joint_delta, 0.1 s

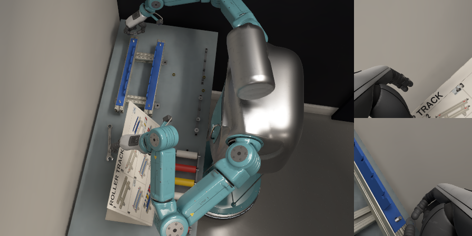R joints 60 65 -66 79 86 -42 -13, 552 -424 893, 0 1 -100, 94 35 0, 5, tips 18 32 106, 18 60 108, 6 44 65. L joints 71 49 -32 134 64 -115 59, 419 236 1142, 0 0 -100, -100 0 0, 96, tips 15 12 123, 21 -106 124, 4 -106 125. Torso joints 329. Base. Camera 262 657 2365, 2 -42 -91, -99 -14 4

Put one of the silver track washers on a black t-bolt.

R500492497501487502511497t500501499i500497498m500500500 B500500500
